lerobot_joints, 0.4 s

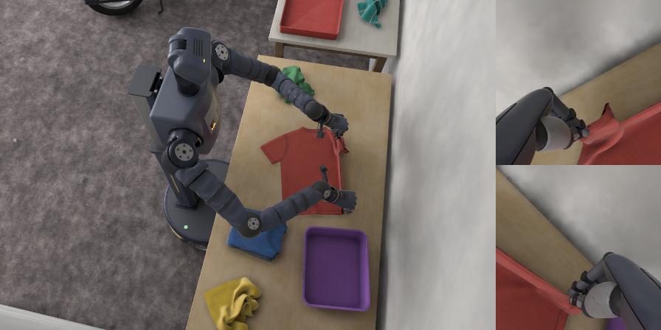R joints 63 29 -80 74 38 -47 47, 685 -121 846, 11 2 -99, 97 22 11, 0, tips 15 44 124, 22 52 126, 2 48 125, -12 47 121, -27 49 109. L joints 42 26 -45 100 11 -87 56, 615 156 912, 11 3 -99, -97 -22 -11, 0, tips 12 -48 123, 21 -44 124, 2 -48 126, -12 -46 122, -28 -49 109. Torso joints 717. Base. Camera 453 -776 2382, -12 44 -89, 98 21 -2
{"right_j1.pos": 63.1, "right_j2.pos": 28.7, "right_j3.pos": -79.5, "right_j4.pos": 74.3, "right_j5.pos": 37.7, "right_j6.pos": -46.8, "right_j7.pos": 46.7, "right_grip.pos": 0, "right_thumb_x.pos": 14.7, "right_thumb_y.pos": 44.0, "right_thumb_z.pos": 124.3, "right_index_x.pos": 22.0, "right_index_y.pos": 52.4, "right_index_z.pos": 126.3, "right_middle_x.pos": 2.1, "right_middle_y.pos": 47.8, "right_middle_z.pos": 125.0, "right_ring_x.pos": -12.2, "right_ring_y.pos": 46.9, "right_ring_z.pos": 121.3, "right_little_x.pos": -27.2, "right_little_y.pos": 48.7, "right_little_z.pos": 109.3, "left_j1.pos": 41.6, "left_j2.pos": 25.6, "left_j3.pos": -45.3, "left_j4.pos": 99.6, "left_j5.pos": 10.9, "left_j6.pos": -86.9, "left_j7.pos": 55.7, "left_grip.pos": 0, "left_thumb_x.pos": 11.8, "left_thumb_y.pos": -48.2, "left_thumb_z.pos": 123.4, "left_index_x.pos": 21.1, "left_index_y.pos": -44.4, "left_index_z.pos": 123.6, "left_middle_x.pos": 1.8, "left_middle_y.pos": -48.5, "left_middle_z.pos": 126.1, "left_ring_x.pos": -12.1, "left_ring_y.pos": -46.4, "left_ring_z.pos": 121.7, "left_little_x.pos": -27.8, "left_little_y.pos": -49.0, "left_little_z.pos": 108.7, "t1.pos": 716.6, "forward.pos": 0.0, "left.pos": 0.0, "turn_left.pos": 0.0}

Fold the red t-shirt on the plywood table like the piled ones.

{"right_j1.pos": 57.9, "right_j2.pos": 33.2, "right_j3.pos": -78.1, "right_j4.pos": 82.6, "right_j5.pos": 26.0, "right_j6.pos": -44.9, "right_j7.pos": 54.8, "right_grip.pos": 0, "right_thumb_x.pos": 19.5, "right_thumb_y.pos": 78.6, "right_thumb_z.pos": 104.8, "right_index_x.pos": 18.6, "right_index_y.pos": 29.3, "right_index_z.pos": 115.3, "right_middle_x.pos": 4.6, "right_middle_y.pos": 38.7, "right_middle_z.pos": 120.1, "right_ring_x.pos": -12.2, "right_ring_y.pos": 47.1, "right_ring_z.pos": 121.4, "right_little_x.pos": -27.1, "right_little_y.pos": 48.7, "right_little_z.pos": 109.3, "left_j1.pos": 34.5, "left_j2.pos": 28.3, "left_j3.pos": -49.4, "left_j4.pos": 110.4, "left_j5.pos": 1.8, "left_j6.pos": -88.2, "left_j7.pos": 62.7, "left_grip.pos": 0, "left_thumb_x.pos": 19.5, "left_thumb_y.pos": -80.8, "left_thumb_z.pos": 105.1, "left_index_x.pos": 18.6, "left_index_y.pos": -28.0, "left_index_z.pos": 114.5, "left_middle_x.pos": 5.6, "left_middle_y.pos": -36.9, "left_middle_z.pos": 119.6, "left_ring_x.pos": -12.1, "left_ring_y.pos": -46.4, "left_ring_z.pos": 121.7, "left_little_x.pos": -27.8, "left_little_y.pos": -49.0, "left_little_z.pos": 108.7, "t1.pos": 716.5, "forward.pos": 0.0, "left.pos": 0.0, "turn_left.pos": 0.0}
